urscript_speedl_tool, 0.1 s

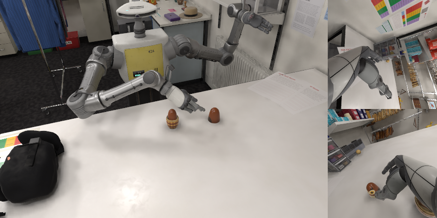R 121 653 888, 77 59 23, 28 1 -96, 41, tips 12 11 134, 16 90 136, 7 47 80, -11 43 71. L 481 444 1300, -12 -9 -99, -91 -39 15, 104, tips 9 10 133, 25 -112 135, 6 -113 135, -11 -113 131. Base. Camera 1715, -3 60 80, 100 5 0

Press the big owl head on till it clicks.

speedl(in_tool([0.030, 0.005, 0.141, -0.16, -0.01, 0.10]), a=5) # right
rq_move(155) # right
set_thumb([0.000, 0.000, 0.000]) # right
set_index([0.000, 0.000, 0.000]) # right
set_middle([0.000, 0.000, 0.000]) # right
set_ring([0.000, 0.000, 0.000]) # right
speedl(in_tool([0.000, 0.000, 0.000, 0.00, 0.00, 0.00]), a=5) # left
rq_move(0) # left
set_thumb([0.000, 0.000, 0.000]) # left
set_index([0.000, 0.000, 0.000]) # left
set_middle([0.000, 0.000, 0.000]) # left
set_ring([0.000, 0.000, 0.000]) # left
set_base([0.000, 0.000, 0.00])
